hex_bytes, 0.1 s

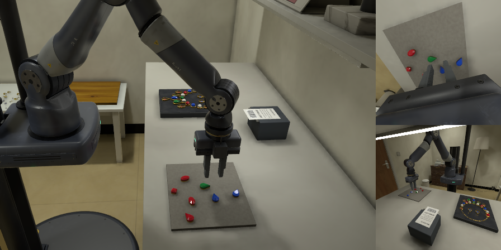R 93 538 659, 0 100 0, 99 0 13, 27. Base. Camera 1428, 2 51 86, 100 -4 0

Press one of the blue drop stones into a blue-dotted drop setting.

7607FD8587FF7FE7D2C09800800800
